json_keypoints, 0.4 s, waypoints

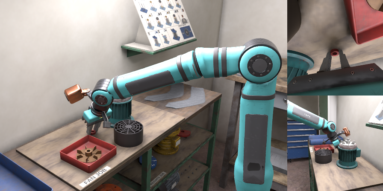R 695 160 29, 42 -8 -91, 19 98 0, 25. Camera -101 936 654, 52 -76 -39, -82 -58 2
{"arm": {"points": [644.9, 169.7, 137.1, 690.6, 137.5, 28.6, 699.3, 181.9, 28.5]}}

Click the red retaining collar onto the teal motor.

{"arm": {"points": [641.7, 137.7, 278.3, 689.9, 118.2, 169.6, 693.5, 137.9, 169.6]}}
